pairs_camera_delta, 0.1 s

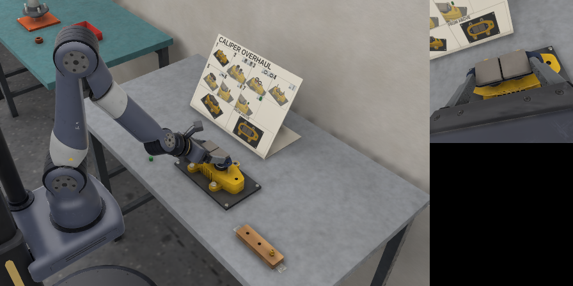R -16 25 1413, 61 13 78, 64 50 -58, 100. Base. Camera 1043, 0 -76 -64

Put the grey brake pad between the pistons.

position x=+5 y=-3 z=+5 rotation rx=+0.2 ry=+0.2 rz=-0.2 grip=-13 | base forward=+0 left=+0 turn_left=+0.0
